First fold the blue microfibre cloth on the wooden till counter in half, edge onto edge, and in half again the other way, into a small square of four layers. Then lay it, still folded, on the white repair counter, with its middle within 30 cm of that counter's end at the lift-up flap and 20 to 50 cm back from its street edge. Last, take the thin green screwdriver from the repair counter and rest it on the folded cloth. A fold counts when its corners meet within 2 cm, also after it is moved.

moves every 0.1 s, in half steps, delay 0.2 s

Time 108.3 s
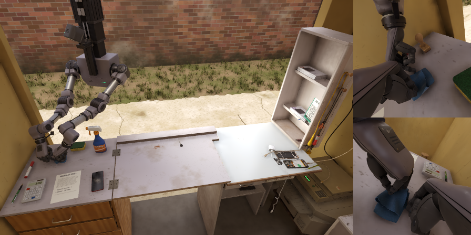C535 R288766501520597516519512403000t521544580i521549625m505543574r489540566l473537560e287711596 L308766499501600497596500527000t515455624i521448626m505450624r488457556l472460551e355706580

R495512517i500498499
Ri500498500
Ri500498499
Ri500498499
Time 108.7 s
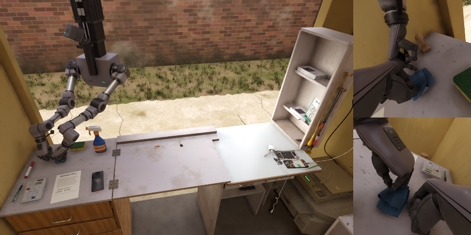C535 R288766503520597516519512403000t521544580i521550625m505543574r489540566l473537560e287714598 L308766499501600497596500527000t514455624i521448626m505450624r488457556l472460551e355706580

R499508506i500497499
R500498500
R502488496i500501500 L500498503
R504474492498498501500 L500482503
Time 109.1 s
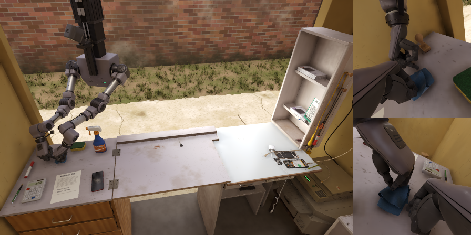C535 R288767503520597516519513403000t521544580i520546624m505543574r489540566l473537560e287713598 L308766499501600497596500527000t514455624i521448626m505450624r488457556l472460551e355706580

R506464488494496502500 L500462500
R509448482490492503500 L503448497
R511438478487490506500 L507442497500496500500
R511440478487490506500 L521432491500488500500
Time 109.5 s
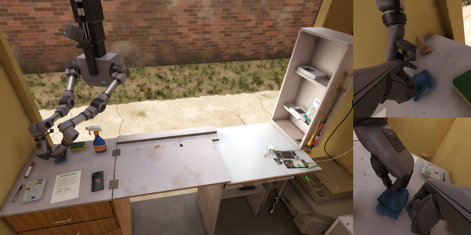C535 R288761502518597515521511403000t521544580i520545624m505543574r489540566l473537560e288711596 L308761500501600497596500527000t515455624i521448626m505450624r488457556l472460551e355707581

R509454485489492506500 L536422487501480502500
R504474492 L549412481503474500500t502487495i499509496m500504498
L555410479503470500500
R500500500 L558404476503468500500t502489496i499508497m500502499r500500499l500500499
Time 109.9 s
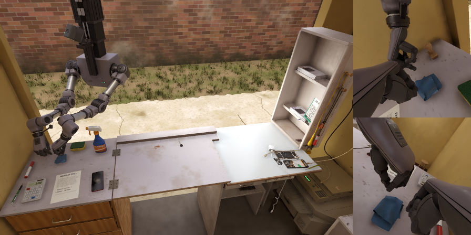C535 R290750498513599507527503404000t521544580i520545624m505543574r489540566l473537560e290709595 L314746498500600497593501536000t515455624i521448626m505450624r488457556l472460551e356709582

L555410479503470500500t501497499i500504499m500499501r500499498l500499498
L545424482503476500500t500498499i500503499m500498501r500500501l500500501
L533446486503482500500t500499499r500501503l500501503
L518472493r500502505l500502504
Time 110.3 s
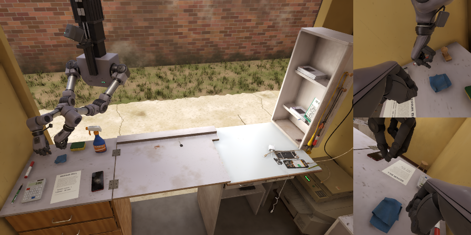C535 R290750497514599507527503404000t521544580i520545624m505543574r489540566l473537560e290709595 L325727493500600499583501556000t515456624i521447626m505449625r488457555l472459550e359706578

L506490498
hold
hold
R498500501 Ll500500501
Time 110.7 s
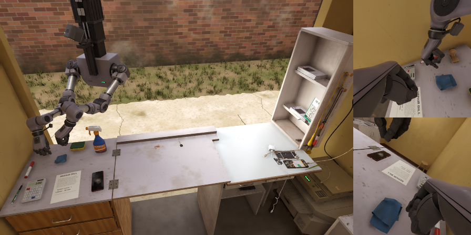C535 R290750497514599507527503404000t521544580i520545624m505543574r489540566l473537560e290709595 L328722492500600500580500560000t514457624i521448626m505449625r488459559l473461554e360705577

R491500505 Lm500501500 B501501502
R480502511500502500500 B502503506
R469500515500504500500 B504506510
R458500521500506500500 Li500502499 B505508513
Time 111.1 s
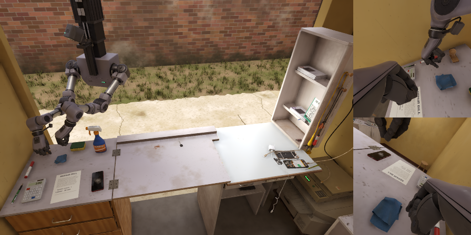C535 R290750498513599507527503404000t521544580i520545624m505543574r489540566l473537560e290711595 L329722492500600500579500561000t514457624i521448626m505449625r488459560l473461555e361705577

R445500528500506500500 B506509517
R439500532500506500500 B507510519
R435500536500508500500 B508512521
R431500538500508500500 B508513522
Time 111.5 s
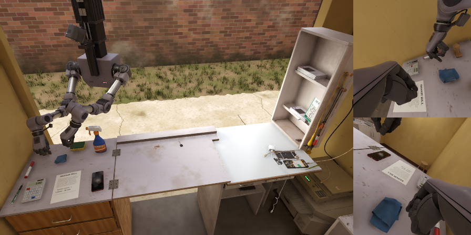C535 R290750498513599507528503404000t521544580i520545624m505543574r489540566l473537560e291715594 L339722489500600500577500564000t514457624i521447626m505449625r488459560l473461555e366705575

R430500537500508500500 B508513523
R433500536500508500500 B508512522
R435500533500508500500 B508511520
R444502528502506499500 B507510517
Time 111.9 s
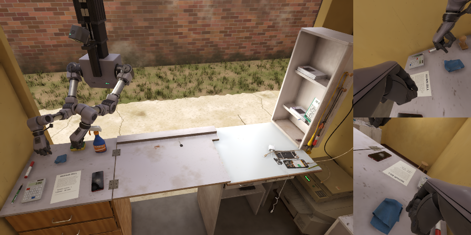C535 R291750497513599506528502404000t521544580i520545624m505543574r489540566l473537560e293724592 L357722484500600500572500569000t514457624i521447626m505449625r488459560l473461555e379705572

R454502524502506499500 B505508515
R465500519 B504506512
R478500513500502500500 B503504508
R490500506
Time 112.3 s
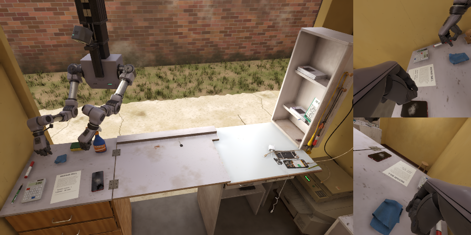C535 R292750497514599507528503404000t521544580i520545624m505543574r489540566l473537560e292728590 L368722482500600500569500572000t514457624i521447626m505449625r488459560l473461555e386705571

hold
hold
hold
hold
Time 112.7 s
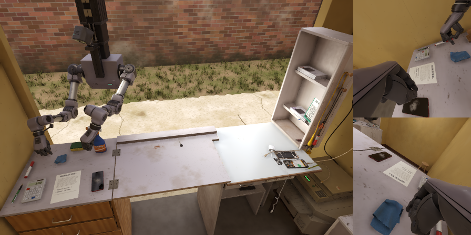C535 R292750497514599507529503404000t521544580i520545624m505543574r489540566l473537560e292729590 L370722482500600500569500573000t514457624i521447626m505449625r488459560l473461555e387705571

R500500500i500502501
Rt500501506i501509503m500500503
Rt498494527i502526506m500503520
Rt496471542i504545504m500524542
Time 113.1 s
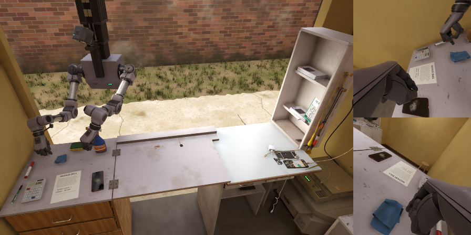C535 R292750497514599507529503404000t521544582i520547625m505543575r489540566l473537560e292729590 L370722482500600500569500573000t514457624i521447626m505449625r488459560l473461555e387705571

Rt494447535i504544500m500547544
Rt496453517i503534495m500558529
Rt498470500i502519495m500536509
Rt500489497i501509497m500520500 Li500503499
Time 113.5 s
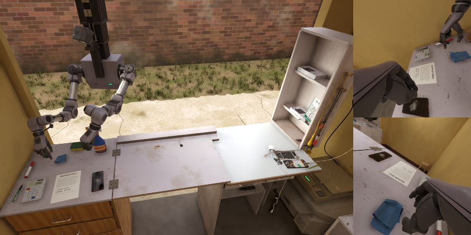C535 R292750497514599507529503404062t516507625i525592628m505576622r489540566l473537560e292729590 L370722482500600500569500573000t514457624i521447626m505449625r488459560l473461555e387705571

Rt500496499
Rm500505500
hold
hold
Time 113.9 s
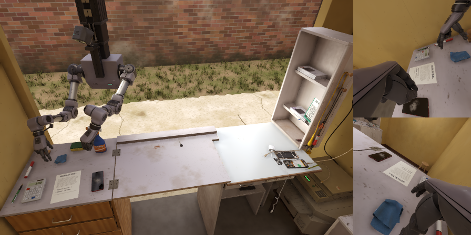C535 R292750497514599507529503404096t515488623i526605624m505607625r489540566l473537560e292729590 L370722482500600500569500573000t514457624i521447626m505449625r488459560l473461555e387705571

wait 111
R504502500501500502500t500507501i499492501m500497500
R508506498500502504500t500511501i499489501m500493500
R511508496500502504500t500513501i499488501m500490500
R512508498500502504500t500511500i499490500m500489500
R511506499500502504500t500511500i499489500m500489500
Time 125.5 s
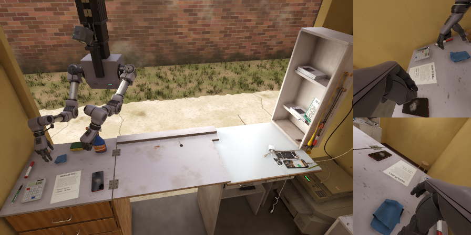C535 R293751497512599507528504404087t515496624i525596625m505602625r489540566l473537560e293729590 L370722482500600500569500573000t514457624i521447626m505449625r488459560l473461555e387705571

R510506497500502504500t500511500i499489500m500489500
R510506497500502504500t500511500i499489500m500489500
R510506497500502504500t500511500i499489500m500489500
R511508499502502503500t500511500i499489500m500489500
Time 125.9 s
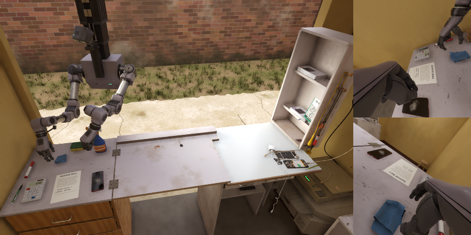C535 R295752496509599507526505404060t515510624i524583625m505588625r489540566l473537560e297729590 L370722482500600500569500573000t514457624i521447626m505449625r488459560l473461555e387705571

R511508499502504503500t500509500i500495500m500489500
R511506496500504504500t500502500i500496500m500495500
R511508496500502504500t500502500i500498500m500495500
R510508497500502504500m500499500
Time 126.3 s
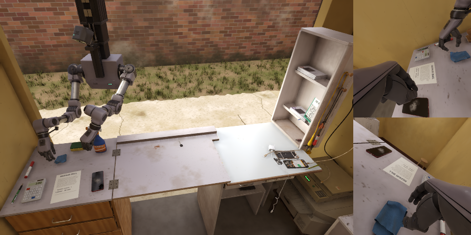C535 R297753496507599508524506403035t515522624i523572625m505574625r489540566l473537560e300728590 L370722482500600500569500573000t514457624i521447626m505449625r488459560l473461555e387705571

R510506497500502504500t500507499i500496499m500496499r500500498l500501498
R511506499500502504500t500502500i500499500m500498500r500500499l500501500
R511506499500502504500t500504500i500498500m500497500
R510508497501502506500t500498500i500501500m500499500r500500501l500500501
